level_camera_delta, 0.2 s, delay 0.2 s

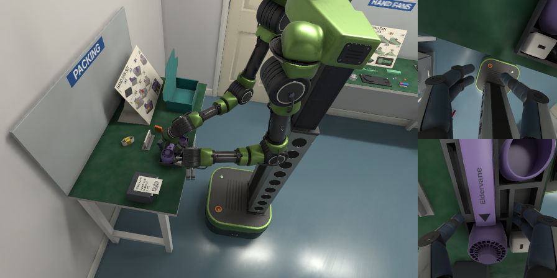R -124 1050 757, -3 100 1, 99 3 -14, 81, tips 0 -49 145, 12 49 147, -12 49 147. L -13 1016 609, -1 100 -1, -9 1 100, 45, tips 0 32 145, 12 -30 146, -12 -30 146. Base. Camera 1083, 6 78 63, 100 -8 0

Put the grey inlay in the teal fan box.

R526454522500492502485t500518498i500486499m500486500 L500500500500500500501t500499500i500500500m500500500 B500500500
